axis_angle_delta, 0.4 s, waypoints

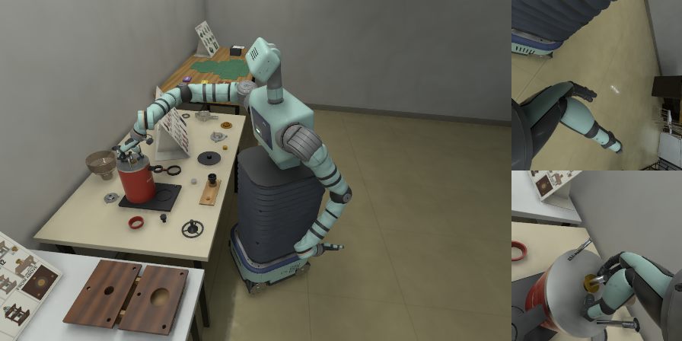R 661 -134 918, -3 -1 -100, 100 -9 -3, 24, tips 13 12 91, 14 61 91, 5 37 57. L -131 397 584, -89 45 6, 31 50 81, 81, tips 13 10 103, 18 -89 104, 3 -90 105. Base. Camera 597 922 1633, -35 -70 -62, -91 41 5

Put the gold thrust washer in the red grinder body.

right position: 0.1 -0.1 1.0; gripper: 2.9; thumb: 0.0 0.1 0.0; index: -0.2 1.1 0.0; middle: 0.0 -0.1 0.5
left position: 0.0 0.0 0.0
base: 0.0 0.0 0.0
